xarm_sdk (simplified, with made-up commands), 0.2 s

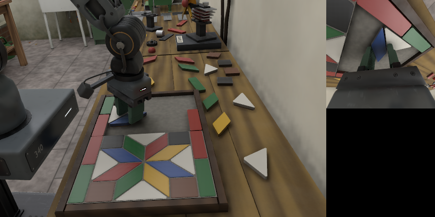R 381 40 24, -10 9 -99, -77 62 14, 34. Camera 541 -528 365, -12 86 -50, 99 10 -6
arm.set_servo_cartesian([380.7, 40.4, 23.8, 172.2, 0.1, -128.8])
arm.set_gripper_position(307)

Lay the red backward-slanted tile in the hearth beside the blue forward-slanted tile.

arm.set_servo_cartesian([380.3, 41.4, 37.7, 172.2, 0.1, -128.8])
arm.set_gripper_position(424)
